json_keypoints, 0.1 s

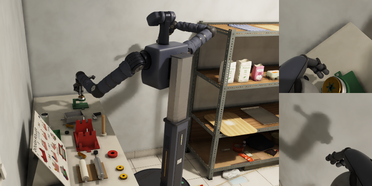R 458 -438 447, 0 0 -100, 100 0 0, 96, tips 15 -12 123, 21 106 124, 4 106 125, -13 107 122, -28 104 102. L 673 249 99, 0 0 -100, -93 37 0, 57, tips 15 -11 124, 24 -83 125, 6 -83 125, -10 -40 66, -21 -39 59. Base. Camera -1157 1358 961, 67 -64 -37, -68 -73 4
{"right": {"points": [457.8, -437.9, 567.2, 399.8, -437.9, 447.2, 515.8, -437.9, 447.1], "thumb": [14.9, -12.0, 123.1], "index": [21.1, 105.6, 124.2], "middle": [3.9, 106.3, 125.3], "ring": [-12.6, 106.7, 121.6], "little": [-28.2, 104.4, 102.2]}, "left": {"points": [672.9, 249.2, 219.2, 637.1, 263.1, 99.2, 708.7, 234.4, 99.2], "thumb": [14.7, -11.0, 124.1], "index": [23.6, -83.0, 125.4], "middle": [6.4, -83.3, 125.0], "ring": [-9.7, -40.1, 65.9], "little": [-21.2, -39.0, 59.2]}, "base": [0.0, 0.0, 0.000]}

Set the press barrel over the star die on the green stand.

{"right": {"points": [457.4, -437.8, 567.4, 399.4, -437.7, 447.4, 515.4, -437.8, 447.4]}, "left": {"points": [667.8, 258.4, 244.1, 625.8, 271.5, 124.0, 709.6, 244.6, 124.1], "thumb": [14.8, -5.0, 124.1], "index": [23.6, -87.8, 125.3], "middle": [6.3, -88.9, 124.9], "ring": [-9.8, -40.4, 66.0], "little": [-21.0, -39.3, 60.0]}}
